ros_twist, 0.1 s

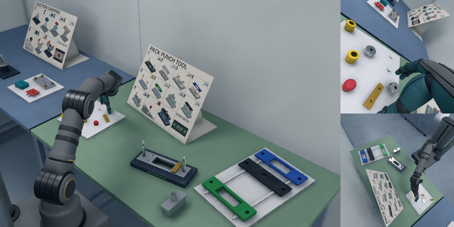R 527 340 72, 0 0 -100, 37 93 0, 76, tips 12 -5 104, 20 84 105, 6 83 105. Base. Camera -328 -859 1013, 60 57 -56, 69 -73 -1

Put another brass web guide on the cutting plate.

twist: {linear: {x: -0.018, y: 0.045, z: -0.128}, angular: {x: 0.00, y: 0.00, z: 0.00}}
gripper: {position: 0.076}
thumb: {thumb_x: 0.000, thumb_y: 0.000, thumb_z: 0.000}
index: {index_x: 0.000, index_y: 0.000, index_z: 0.000}
middle: {middle_x: 0.000, middle_y: 0.000, middle_z: 0.000}
cmd_vel: {linear: {x: 0.000, y: 0.000}, angular: {z: 0.00}}
